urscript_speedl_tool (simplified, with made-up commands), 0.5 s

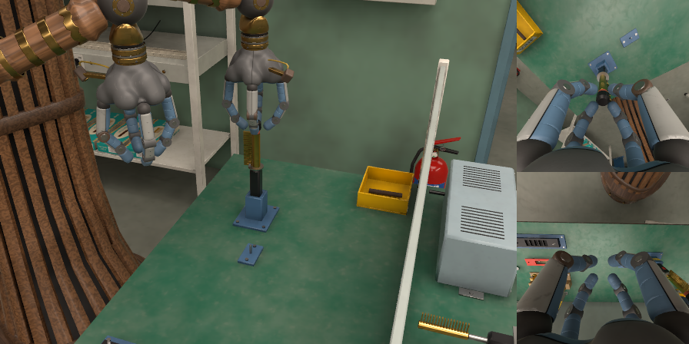R -228 476 902, 0 100 0, 90 0 44, 36, tips 0 -28 179, 27 0 179, 0 28 179, -28 0 179. L -9 519 1122, 0 100 0, -11 0 -99, 34, tips 0 27 179, 27 0 178, 0 -27 179, -27 0 179. Camera 1550, 0 50 86, 100 1 0

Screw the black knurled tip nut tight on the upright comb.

right: speedl(in_tool([0.000, 0.000, 0.000, 0.00, 0.00, 0.00]), a=5)
right: rq_move(209)
right: set_thumb([0.000, 0.000, 0.000])
right: set_index([0.000, 0.000, 0.000])
right: set_middle([0.000, 0.000, 0.000])
right: set_ring([0.000, 0.000, 0.000])
left: speedl(in_tool([0.002, -0.001, 0.000, 0.01, 0.00, 0.26]), a=5)
left: rq_move(235)
left: set_thumb([0.000, -0.016, 0.000])
left: set_index([-0.013, 0.000, 0.000])
left: set_middle([0.000, 0.015, 0.000])
left: set_ring([0.015, 0.000, 0.000])
